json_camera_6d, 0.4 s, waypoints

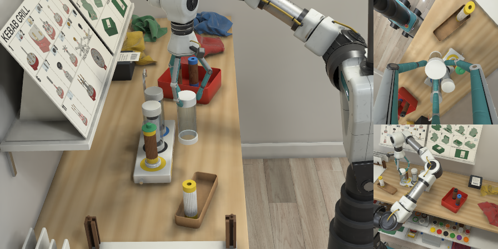R -2 -76 1579, 4 83 55, -100 8 -4, 52, tips 0 -33 199, 28 16 199, -27 16 199. Base. Camera 1042, -5 -84 -54
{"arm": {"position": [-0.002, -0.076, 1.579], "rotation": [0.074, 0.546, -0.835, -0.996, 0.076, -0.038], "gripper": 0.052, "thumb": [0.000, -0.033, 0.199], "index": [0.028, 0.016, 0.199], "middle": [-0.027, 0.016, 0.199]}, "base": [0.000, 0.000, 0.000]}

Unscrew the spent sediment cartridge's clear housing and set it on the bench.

{"arm": {"position": [0.006, -0.001, 1.629], "rotation": [0.058, 0.545, -0.837, -0.997, 0.072, -0.023], "gripper": 0.037, "thumb": [0.000, -0.020, 0.196], "index": [0.011, 0.005, 0.194], "middle": [-0.011, 0.007, 0.195]}, "base": [0.000, 0.000, 0.000]}
